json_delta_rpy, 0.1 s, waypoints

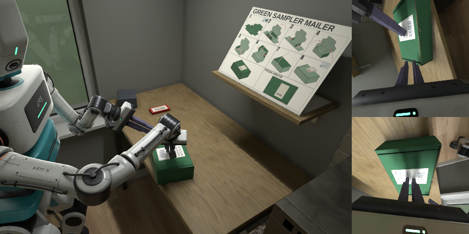R 591 10 93, 9 50 -86, -98 18 -1, 9. L 513 122 123, 80 5 -60, -60 -4 -80, 14. Base. Camera 470 -744 775, 15 81 -56, 98 -17 2

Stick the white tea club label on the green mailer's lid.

{"right": {"position": {"x": -7.4, "y": -0.6, "z": 5.0}, "rotation": {"roll": -0.3, "pitch": 0.4, "yaw": -0.5}, "grip": 0.08}, "left": {"position": {"x": 0.6, "y": 0.0, "z": -1.0}, "rotation": {"roll": 0.4, "pitch": 0.0, "yaw": 0.5}}, "base": {"forward": -0.9, "left": 0.1, "turn_left": 0.1}}
